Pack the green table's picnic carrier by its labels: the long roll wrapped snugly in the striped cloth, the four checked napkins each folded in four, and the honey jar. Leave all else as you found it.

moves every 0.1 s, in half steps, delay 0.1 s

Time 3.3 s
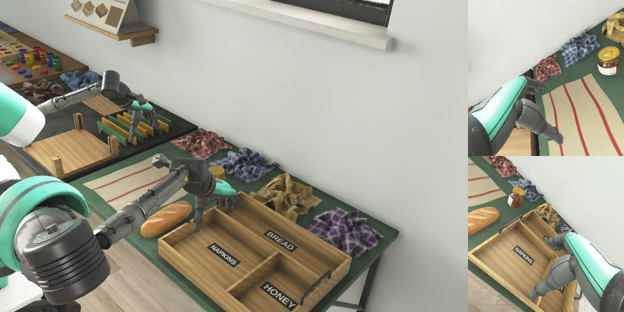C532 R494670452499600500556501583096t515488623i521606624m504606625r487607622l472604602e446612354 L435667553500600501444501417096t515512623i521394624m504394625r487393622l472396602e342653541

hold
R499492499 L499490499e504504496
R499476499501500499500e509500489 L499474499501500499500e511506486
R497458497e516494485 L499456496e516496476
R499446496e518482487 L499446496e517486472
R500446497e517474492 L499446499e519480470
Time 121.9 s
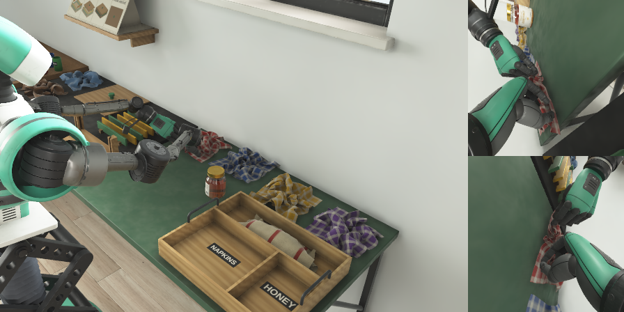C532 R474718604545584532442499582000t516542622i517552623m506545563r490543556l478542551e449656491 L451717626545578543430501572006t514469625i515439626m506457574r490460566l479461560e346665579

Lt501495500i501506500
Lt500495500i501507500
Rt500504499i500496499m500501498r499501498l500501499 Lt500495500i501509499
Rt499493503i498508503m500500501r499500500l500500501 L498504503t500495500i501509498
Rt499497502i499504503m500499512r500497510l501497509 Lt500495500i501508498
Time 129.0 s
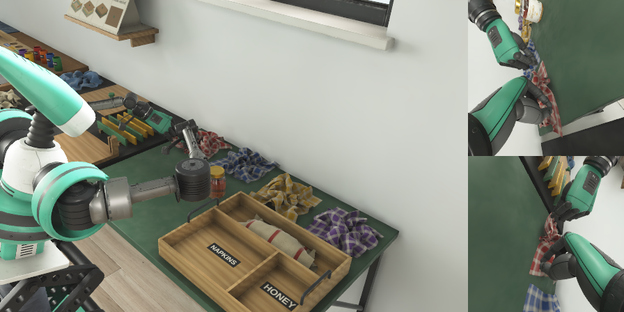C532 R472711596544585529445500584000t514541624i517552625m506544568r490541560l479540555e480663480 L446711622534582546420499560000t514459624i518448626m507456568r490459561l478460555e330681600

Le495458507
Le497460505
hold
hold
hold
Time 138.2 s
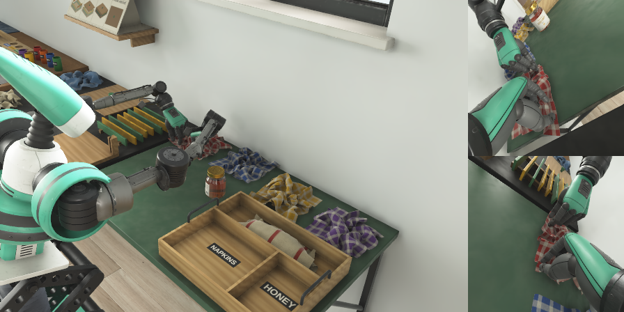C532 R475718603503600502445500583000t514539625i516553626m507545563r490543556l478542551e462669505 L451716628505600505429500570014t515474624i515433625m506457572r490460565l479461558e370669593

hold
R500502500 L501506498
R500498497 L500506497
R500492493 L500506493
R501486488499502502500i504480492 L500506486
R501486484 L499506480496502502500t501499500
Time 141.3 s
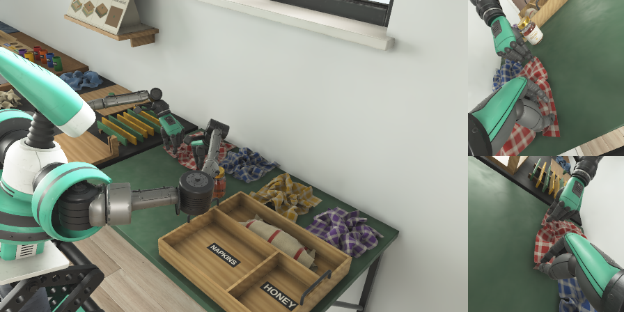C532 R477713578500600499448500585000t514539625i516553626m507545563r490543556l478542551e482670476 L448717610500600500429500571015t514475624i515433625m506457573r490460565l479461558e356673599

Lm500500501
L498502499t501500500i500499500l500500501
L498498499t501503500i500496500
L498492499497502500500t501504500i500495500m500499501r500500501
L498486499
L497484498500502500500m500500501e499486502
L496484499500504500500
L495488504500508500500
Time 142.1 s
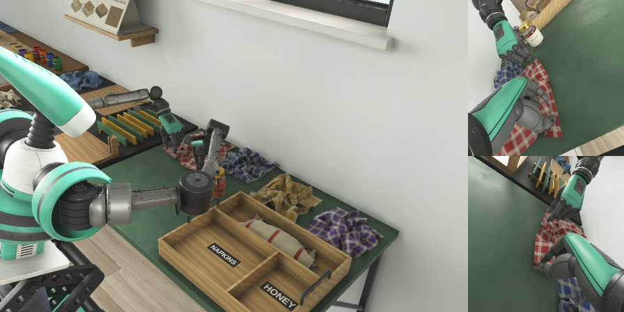C532 R477713578500600499448500585000t514539625i516553626m507545563r490543556l478542551e482670476 L448715609500600499430500571021t515478624i515428625m506456574r490460566l478461559e356672599

R500500500 L491494506500510500500
L490498510500510500500
L490498510500510500500
L490498510500510500500
L490500510500510500500
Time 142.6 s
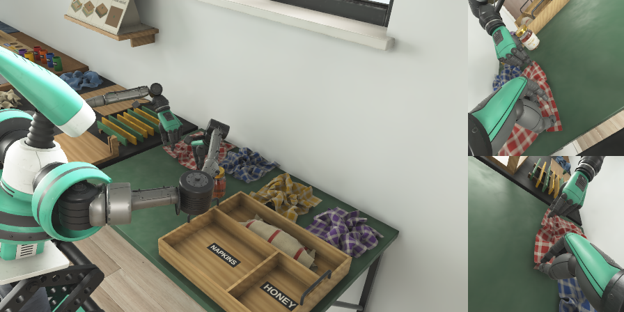C532 R477713578500600499448500585000t514539625i516553626m507545563r490543556l478542551e482670476 L445713612500600499436500577021t515478624i515428625m506457575r490460566l478461559e357671598

L491504509500510500500
L495508507500508500500
L497512505500506500500
L498514503500504500500
L499512502
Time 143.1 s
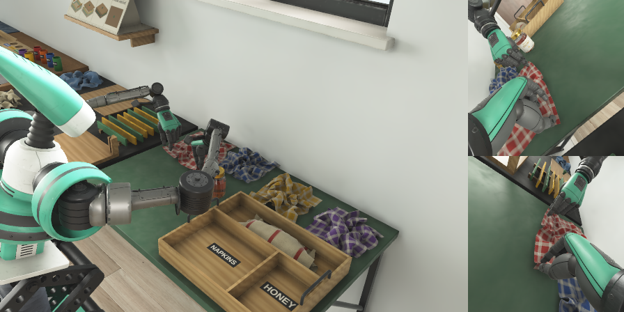C532 R477713578500600499448500585000t514539625i516553626m507545563r490543556l478542551e482670476 L444714614500600499442501582021t515478624i515428625m506457575r490460566l478461559e360671597

L500508500
hold
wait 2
L500500500
L500504500
L498506499500502500500
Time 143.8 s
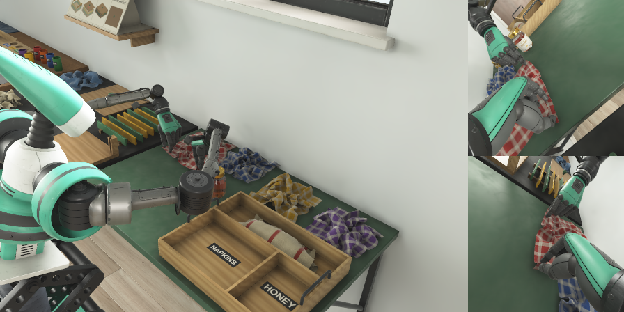C532 R477713578500600499448500585000t514539625i516553626m507545563r490543556l478542551e482670476 L444716614500600499443501582021t515478624i515428625m506457575r490460566l478461559e360672597

L498506499
hold
hold
Lt501501500
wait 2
Lt500496500i499504500
hold
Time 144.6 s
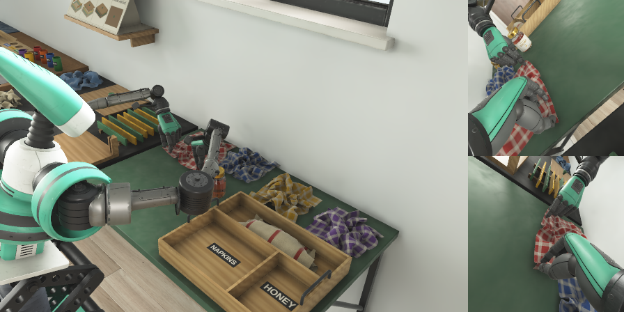C532 R477713578500600499448500585000t514539625i516553626m507545563r490543556l478542551e482670476 L444717614500600500444500583021t515479624i515428625m506457575r490460566l478461559e360672597

hold
Lt500495500i500505500
hold
Li500505500
Lt500495500i500505500
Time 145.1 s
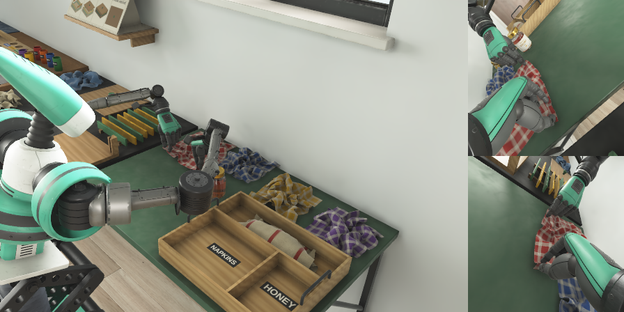C532 R477713578500600499448500585000t514539625i516553626m507545563r490543556l478542551e482670476 L444717614500600500444500583016t514477624i515434625m506457574r490460566l478461559e360672597

Lt501495500i501505500
Lt501494500i501505500
L501504498t501494500i501505500
Lt500493500i500505500
L501506498t500493500i500505500
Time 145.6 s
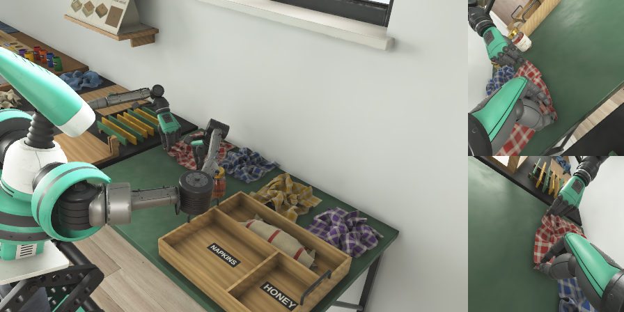C532 R477713578500600499448500585000t514539625i516553626m507545563r490543556l478542551e482670476 L444716614500600500444500583009t515473625i516441626m506457574r490460566l478461559e360672597

Lt500493499i500505500
Lt500492499i501506500
Lt500492499i501506499
L498504499i501506499
L498504499t500494499i501506498
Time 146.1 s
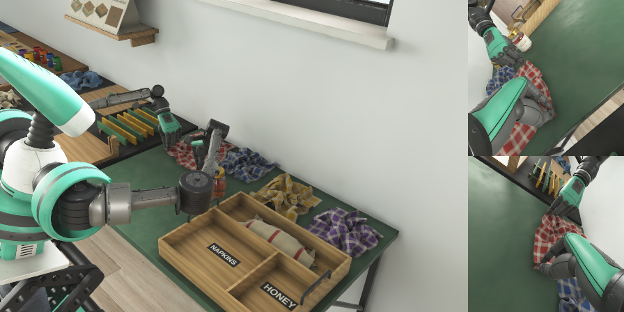C532 R477713578500600499448500585000t514539625i516553626m507545563r490543556l478542551e482670476 L444716614500600500444500583000t515466625i517448626m506457574r490460566l478461559e361672597

Lt501493500
L500506500
Lt501496499i500501500
Lt501489496i501508497m500500499r500500499l501500499
Lt502482493i503515494m500500497r500500497l501500497
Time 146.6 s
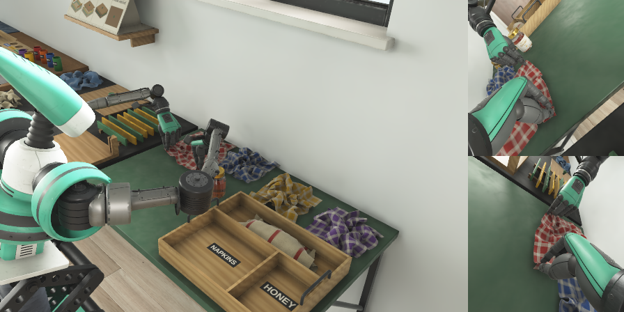C532 R477713578500600500448500585000t514539625i516553626m507545563r490543556l478542551e482670476 L444716614500600499444500583000t515464626i517450625m506457574r490460566l478461559e360672597

Lt502478492i503518492
L498506499m500500497r500500497
Lm500500497r500500497l501500498
Lm500500497l501499498
L500506497m500500497r500500497l500499498
Lm500500497r500500497l500500498
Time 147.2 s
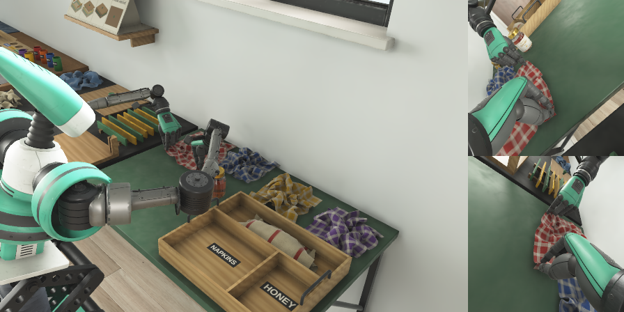C532 R477713578500600499448500585000t514539625i516553626m507545563r490543556l478542551e482670476 L444716614500600499444501583000t516464625i518451625m506457569r490460561l479460555e360672597

Lm500500497l500500498
Lm500500497r500499497l500499498
Lm500500497l500499498
L500506497
Lm500499498r500499499l500499499
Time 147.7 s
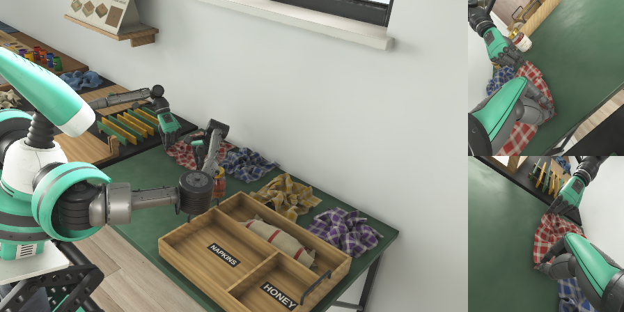C532 R477713578500600499448500585000t514539625i516553626m507545563r490543556l478542551e482670476 L444716614500600499444501583000t515464625i518451625m506457565r490459558l479459552e360672597

hold
L501506498r499499499
Lr499499499
Lm500499500
Lr500499499
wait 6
R501496498500502500500 L500498497500496500500
R501490496501502498500 L501490496502492501500
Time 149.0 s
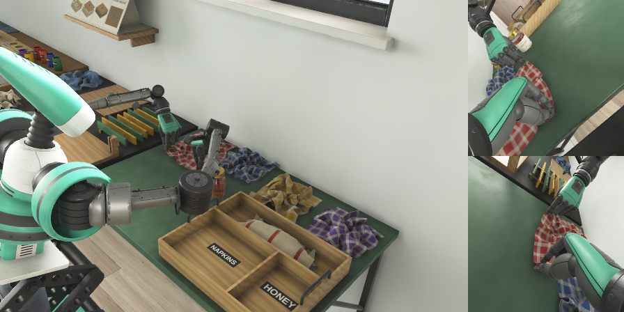C532 R477713578500600499448500585000t514539625i516553626m507545563r490543556l478542551e482670476 L444716613500600499444501583000t516464625i518451625m506455563r490457556l478458551e360672597

R501482491502500497500 L499480494503488500500
R502476487502500497500 L497470493502488497500
R501474484503498495500 L495464494503486495500
R501472484506498492500 L494464491506484495500
R503472485506498492500 L494466488507484493500
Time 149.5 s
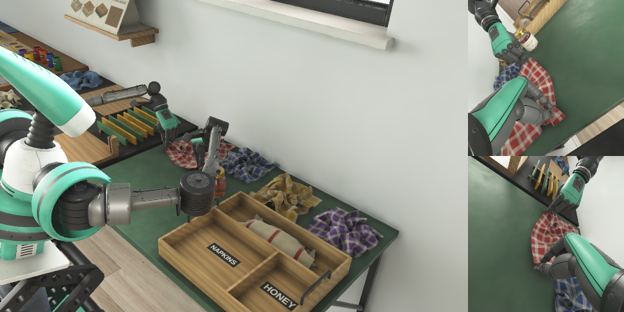C532 R477709575502600501448500585000t514539625i516553626m507545563r490543556l478542551e483668473 L444711612501600502436500577000t516464625i518451625m506455563r490457556l478458551e354671599

R501470484505498493500 L492466487505486493500
R501470484503498495500 L491466489503488495500
R500470486503498495500 L491466489503490495500
R501472484503498495500e504482483 L494466488503490495500
R501472484501498496500 L494468488505492496500
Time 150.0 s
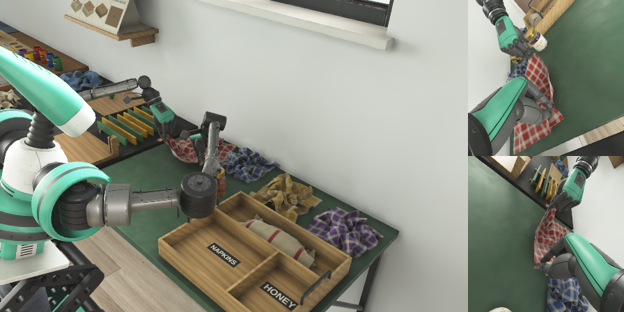C532 R478701571509599506446499584000t514539625i516553626m507545563r490543556l478542551e485666467 L442702609506600507427500568000t516464625i518451625m506455563r490457556l478458551e345668601

R502476487501498496500 L494472491504494498500
R499484492 L495480494502494497500
R501492496501500498500 Le489490502
L498498499
hold
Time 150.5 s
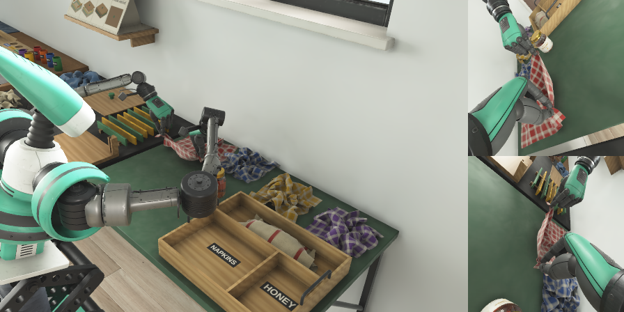C532 R478696569512599507445500584000t514539625i516553626m507545563r490543556l478542551e485663464 L441696608509599511423500563000t515464625i518451625m506455563r490457556l478458551e340666602

hold
hold
hold
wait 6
R498494499 L500492497
R498480499e493508503 L500478497e507506493
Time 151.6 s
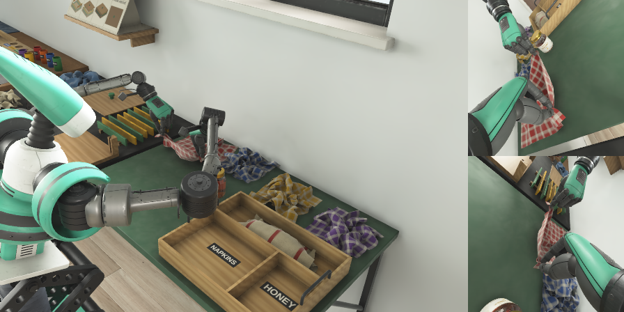C532 R479696569512599508446500584000t514539625i516553626m507545563r490543556l478542551e485663464 L441696608509599510423500564000t515464625i518451625m506455563r490457556l478458551e340666602

R497462498501500498500e485504507 L498462499503500500500e512504486
R498450496e480490508 L496450499e514488480
R498444496501500498500e479482510 L495446497e515478479
R498446499e478476511 L498446499e515472479
R500456500e479470510 L502454501e514468480
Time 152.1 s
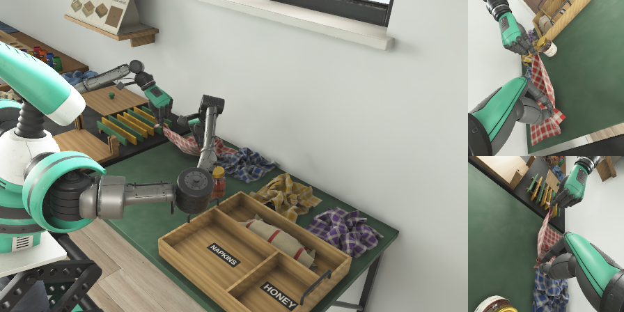C532 R478683568513599509445500584000t514539625i516553626m507545563r490543556l478542551e482662466 L440683607509599511423500564000t516464625i518450625m506455563r490457556l478458551e343664598

R502460501e480468508 L502460501e511466481
R500462500e481468506 L500462500e508466481
R500462500e481468506 L498462499e508466481
R498460499e480468508 L498460499e509466480
R500460500e478466507 L500462500e511464481
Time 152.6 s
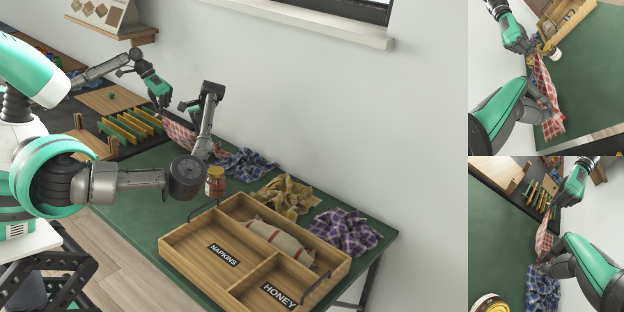C532 R478672568513599509445500584000t514539625i516553626m507545563r490543556l478542551e476653468 L440673607509599511423500563000t515464625i518450625m506455563r490457556l478458551e346655593

R500462500e477466509 L502462501e512464479
R500464500499500502500e476468510 L502464501e513466477
R502470501e476472510 L501470498e513468477
R502484501e479484510 L500484500499500502500e511480481
R500498500e487500508 Le512498486
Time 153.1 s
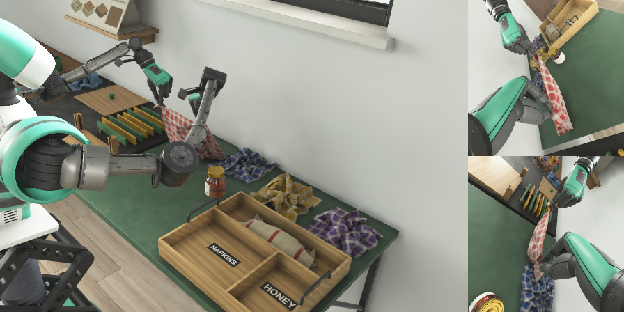C532 R478663569512599508445499584000t514539625i516553626m507545563r490543556l478542551e470645470 L441663607509599511423500564000t515464625i518450625m506455563r490457556l478458551e349645588

Re495508507 L502504501
hold
hold
R498494499500500500500
hold
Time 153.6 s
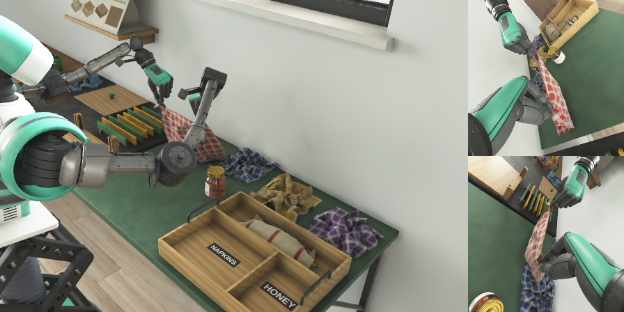C532 R479664569512599508445500584000t514539625i516553626m507545563r490543556l478542551e469645471 L441664608508599511423500564000t515464625i518450625m506455563r490457556l478458551e351645586

hold
hold
hold
hold
hold
R499490494503502495500 L497488493504498498500
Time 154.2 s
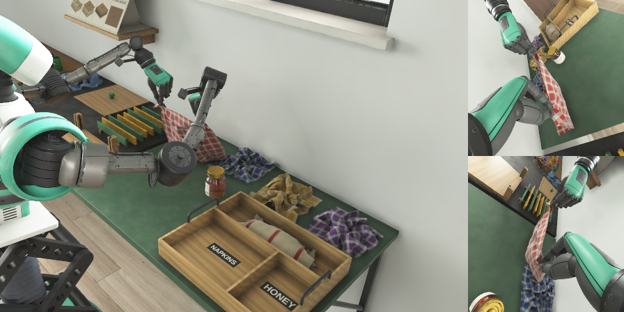C532 R479664569512599508445500584000t514539625i516553626m507545563r490543556l478542551e469645471 L441664608508599511423500563000t515464625i518450625m506455563r490457556l478458551e351645586

R499480487505502489500 L497480486509496494500
R498470479509504484500 L496470478515492489500
R495464472511504481500 L492464473519490486500
R492462470512504479500 L488462468520490485500
R492464470512504479500 L489464466520490485500
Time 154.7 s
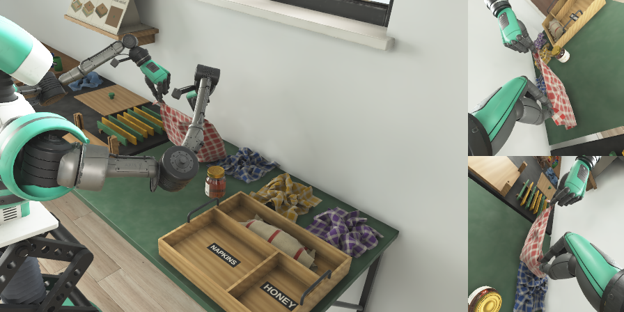C532 R478658565522597513448500585000t514539625i516553626m507545563r490543556l478542551e471646465 L440658604515597521420499559000t515464625i518450625m506455563r490457556l478458551e345647587

R489468470512506479500 L488468468522490486500
R487470469512506479500 L487470467522488486500
R484472467511504481500 L483470464519490486500
R480472465510504482500 L480470462517492490500
R480474462509506484500 L480470462516492491500
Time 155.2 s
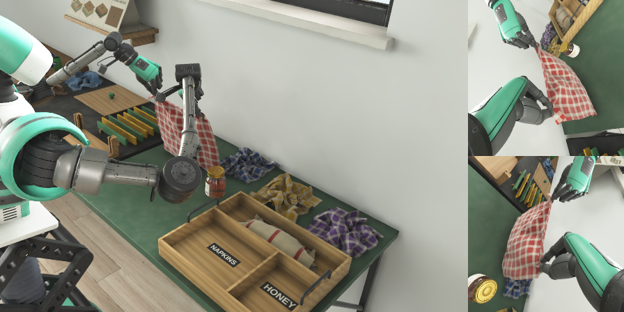C532 R476649557541588522451501587000t514539625i516553626m507545563r490543556l478542551e474646454 L437649596524588541414500551000t515464625i518450625m506455563r490457556l478458551e335650588

R478476461509506484500 L479474459515490493500
R477480460507506486500 L477476460515490493500
R476482461507506486500 L477478460515492493500
R478486468505504489500 L481484468511494495500
R484490477503502492500 L484490477508496496500
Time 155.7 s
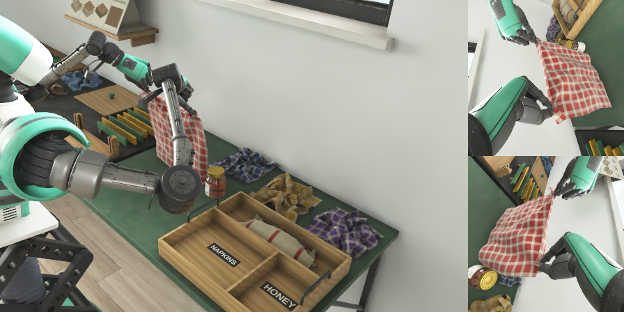C532 R471643547555579527456500590000t514539625i516553626m507545563r490543556l478542551e475646444 L431642586527579555410500544000t515464625i518450625m506455563r490457556l478458551e330649589

R492496487501502496500 L492496490
L498500496
hold
hold
L500498500
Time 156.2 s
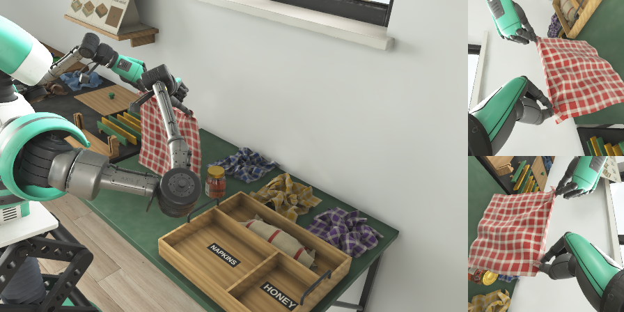C532 R469642544558577527458500591000t514539625i516553626m507545563r490543556l478542551e475645441 L429641583528577558409501542000t515464625i518450625m506455563r490457556l478458551e329649589

R500498500
hold
hold
hold
hold
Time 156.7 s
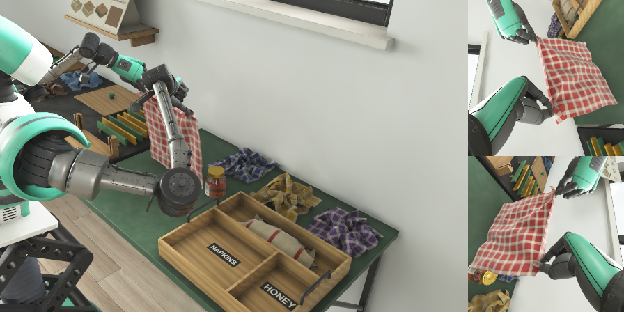C532 R469642544558577527458500591000t514539625i516553626m507545563r490543556l478542551e475645442 L429641583527577558409501542000t515464625i518450625m506455563r490457556l478458551e329649589

hold
hold
hold
hold
hold
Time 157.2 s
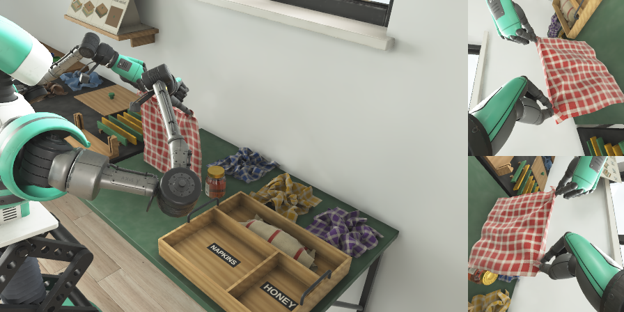C532 R469642544558577527457500591000t514539625i516553626m507545563r490543556l478542551e475645442 L429641583527577558409501542000t515464625i518450625m506455563r490457556l478458551e329649589

hold
hold
hold
hold
hold
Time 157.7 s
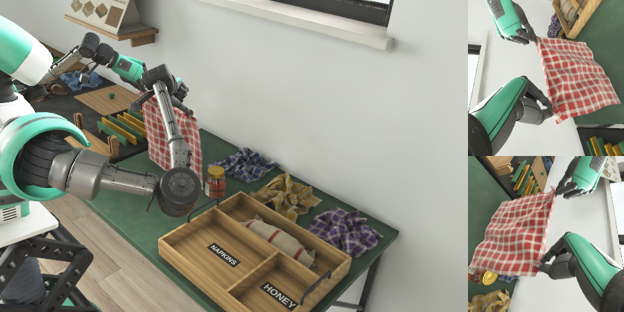C532 R469642544558577527457500591000t514539625i516553626m507545563r490543556l478542551e475645442 L429641583527577558409501542000t515464625i518450625m506455563r490457556l478458551e329649589

hold
hold
hold
hold
hold
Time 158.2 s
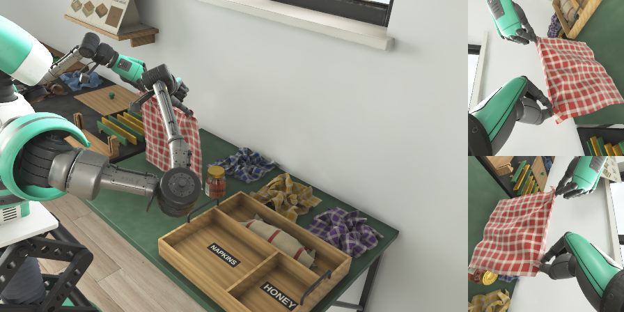C532 R469642544558577527457500591000t514539625i516553626m507545563r490543556l478542551e475645442 L429641583527577558409501542000t515464625i518450625m506455563r490457556l478458551e329649589

hold
hold
hold
hold
hold
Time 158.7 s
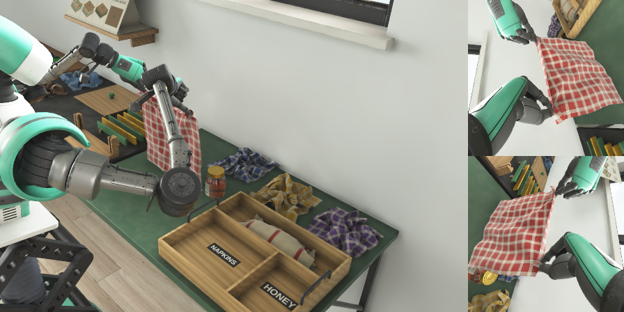C532 R469642544558577527457500591000t514539625i516553626m507545563r490543556l478542551e475645442 L429641583527577558409501542000t515464625i518450625m506455563r490457556l478458551e329649589

hold
hold
hold
R493498493 L493498493499500502500
R486498485498498503500 L485498487498500503500
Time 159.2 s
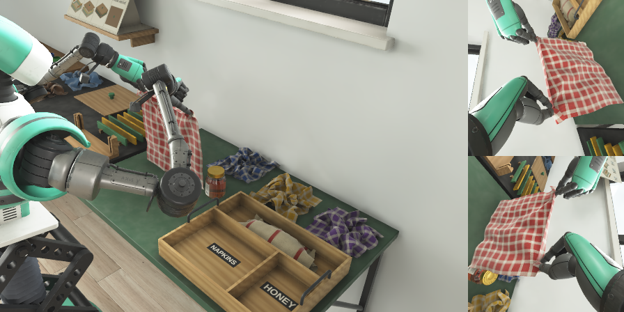C532 R469642544558577527457500591000t514539625i516553626m507545563r490543556l478542551e475645442 L429641583527577558409501542000t515464625i518450625m506455563r490457556l478458551e329649589

R477500477497498508500 L474498477495502504500
R470500472497496508500 L469500471492502504500
R465500469496496509500 L465500469492502504500
R467500467494496508500 L465500469491504506500
R468500469493496510500 L465500469489504505500
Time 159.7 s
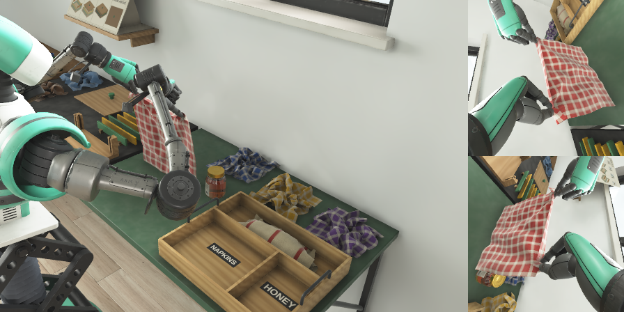C532 R462642538553581527455500589000t514539625i516553626m507545563r490543556l478542551e475645438 L423641577526580554410500543000t515464625i518450625m506455563r490457556l478458551e326649589

R468500469495496511500 L467500470488504507500
R468502469495496511500 L467502470488504507500
R468502469495496511500 L467502470490504508500
R468502469494496513500 L467502470488504507500e480492501
R468504469492496512500 L468502469488504507500e483494500
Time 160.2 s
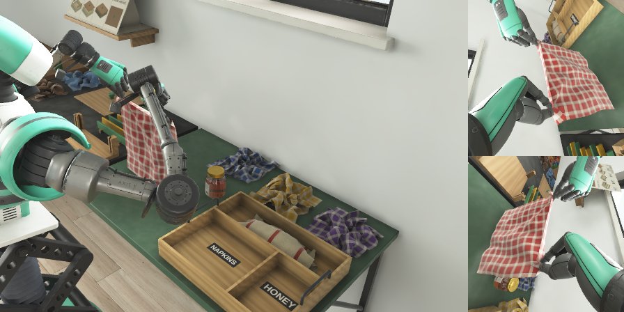C532 R453643530544586525452500588000t514539625i516553626m507545563r490543556l478542551e475645434 L414642569523586545412499547000t515464625i518450625m506455563r490457556l478458551e322649589

R468504469492496512500 L468502469488504507500
R468504469492494512500e499492480 L468504469487506508500
R471506468492494512500 L468508469487506508500
R474510470493494514500 L470510472487506508500
R484520481493494514500 L481518482487506508500
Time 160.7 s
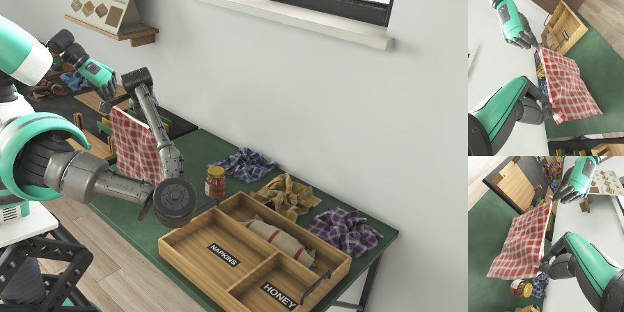C532 R445644521534592520448500585000t514539625i516553626m507545563r490543556l478542551e474644429 L405643560520592534414499551000t515464625i518450625m506455563r490457556l478458551e317648589

R496528495493496510500 L495526497490504508500
R510532510495498507500 L509532511494502505500
R519534518 L518534520
R523534523 L521534522
R523532523 L523532523
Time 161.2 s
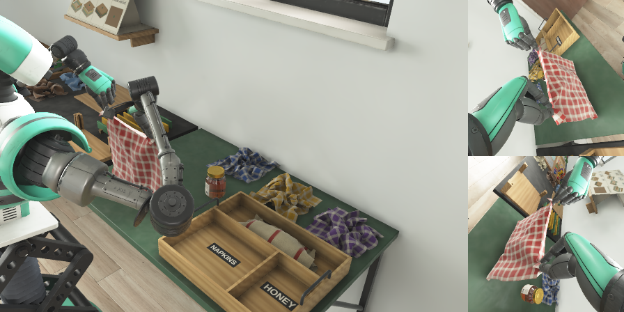C532 R444652520526595517445500584000t514539625i516553626m507545563r490543556l478542551e473646425 L405651559516595527416499554000t515464625i518450625m506455563r490457556l478458551e314651588

R523532523 L523532523
R523530523501500498500 L525530524501500498500
R525530524 L525530524
R526528525501502498500 L525530524501498498500
R525528527501502498500 L525528527
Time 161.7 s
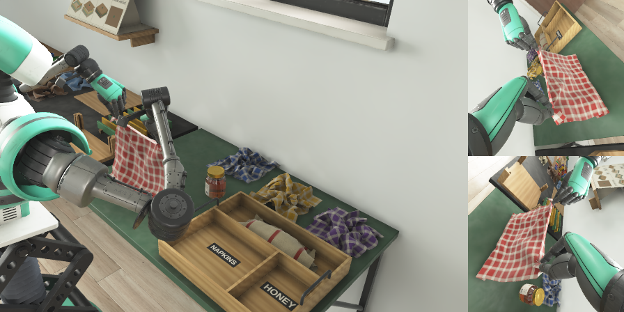C532 R450659526526595517445500584000t514539625i516553626m507545563r490543556l478542551e472650427 L410658565516595527416499554000t515464625i518450625m506455563r490457556l478458551e315655586

R525526527501502498500 L525526527501498498500
R525526527501502498500 L525526527502498497500
R526526525501502498500 L526526525
R526526525502502497500 L526526525503498499500
R526526525 L525526527
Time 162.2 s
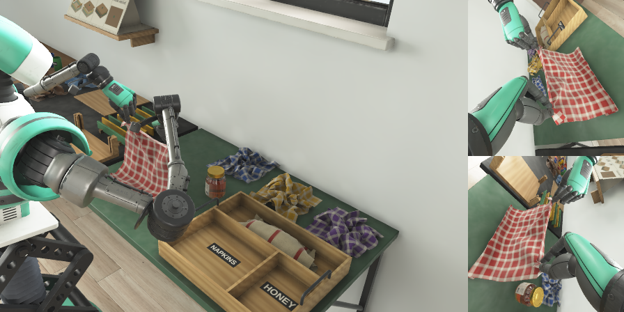C532 R458668534527595517447500585000t514539625i516553626m507545563r490543556l478542551e472654431 L418667573517595528415500553000t515464625i518450625m506455563r490457556l478458551e317658585

R526524525 L525526527
R525524527501502498500 L527526528501498498500
R527526528 L526524525502498497500
R525526527502502497500 L526526525504498498500
R526526525502504497500 L525526527504496498500
